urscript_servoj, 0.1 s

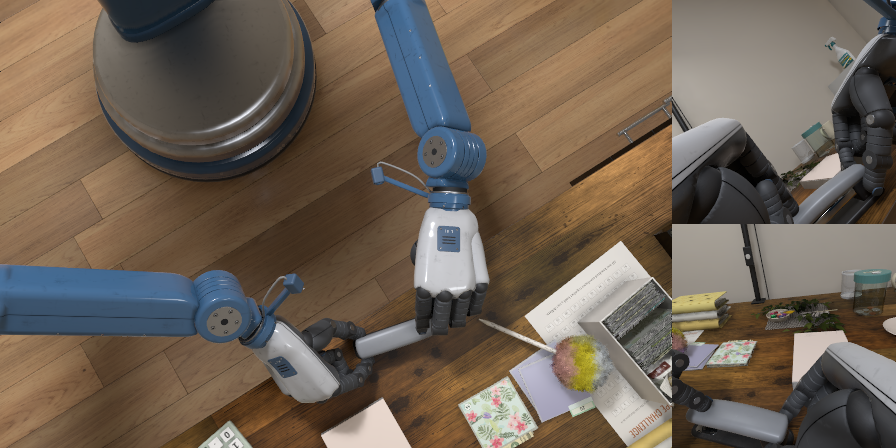R joints 73 35 -104 88 -160 29 -53, 865 -48 26, 16 63 -76, 97 -24 0, 10, tips 22 45 176, 22 88 178, 10 64 89, -15 61 80, -31 59 73. L joints 21 13 -18 86 60 -28 -41, 884 60 60, 57 -41 -72, -58 41 -70, 0, tips 30 -62 114, 25 -69 177, 8 -62 105, -14 -57 94, -31 -55 85. Torso joints 360. Camera 818 -57 1138, -14 8 -99, 53 85 -1
servoj([1.2821, 0.6173, -1.8220, 1.5274, -2.8003, 0.5004, -0.9200]) # right
rq_move(237) # right
set_thumb([0.022, 0.045, 0.176]) # right
set_index([0.022, 0.088, 0.178]) # right
set_middle([0.010, 0.064, 0.089]) # right
set_ring([-0.015, 0.061, 0.080]) # right
set_little([-0.031, 0.059, 0.073]) # right
servoj([0.3694, 0.2210, -0.3198, 1.5044, 1.0435, -0.4809, -0.7137]) # left
rq_move(255) # left
set_thumb([0.030, -0.062, 0.114]) # left
set_index([0.025, -0.069, 0.177]) # left
set_middle([0.008, -0.062, 0.105]) # left
set_ring([-0.014, -0.057, 0.094]) # left
set_little([-0.031, -0.055, 0.085]) # left
set_torso([0.360])

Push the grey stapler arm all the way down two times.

servoj([1.2874, 0.6158, -1.8286, 1.5222, -2.7914, 0.4879, -0.9275]) # right
rq_move(255) # right
set_thumb([0.024, 0.063, 0.171]) # right
set_index([0.024, 0.070, 0.172]) # right
set_middle([0.009, 0.064, 0.089]) # right
set_little([-0.031, 0.059, 0.072]) # right
servoj([0.3685, 0.2228, -0.3341, 1.4752, 1.0820, -0.4562, -0.7539]) # left
set_thumb([0.031, -0.063, 0.114]) # left
set_index([0.025, -0.066, 0.176]) # left
set_ring([-0.014, -0.057, 0.093]) # left
set_little([-0.032, -0.055, 0.084]) # left
